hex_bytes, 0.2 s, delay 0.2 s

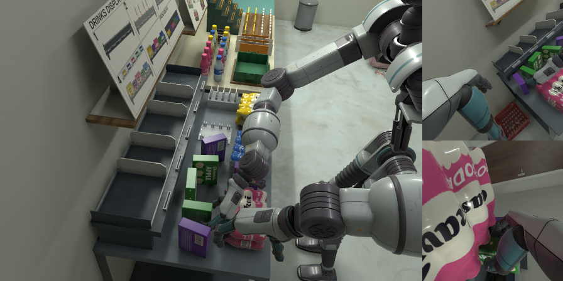R 37 1003 708, -70 71 9, -13 0 -99, 52, tips 21 22 153, 29 94 155, 6 94 155. L 133 727 431, 1 100 -1, 94 -1 -33, 119, tips 21 14 152, 30 -130 154, 6 -130 154. Base. Camera 1089, 3 67 74, 100 -5 0

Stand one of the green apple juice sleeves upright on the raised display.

800800800800800800A4E8008218008007E08008007E0800800800800800800800000800800800800800800800800800800800800
